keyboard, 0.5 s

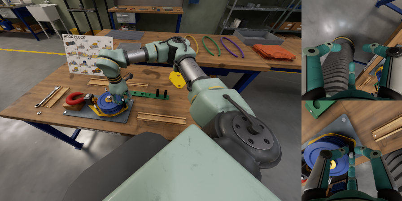R -156 437 367, 1 100 4, 37 3 -93, 16, tips 0 -17 146, 14 8 146, -13 8 147. L -561 306 -12, 0 100 0, -67 0 74, 57, tips 0 36 138, 32 -18 138, -32 -18 138. Base. Head -37 50. Camera 1361, 0 77 64, 100 0 0

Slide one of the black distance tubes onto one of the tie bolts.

R> d3 r32 w2 z18 thumb 0 -9 0 index 9 5 0 middle -10 5 0 L> x1
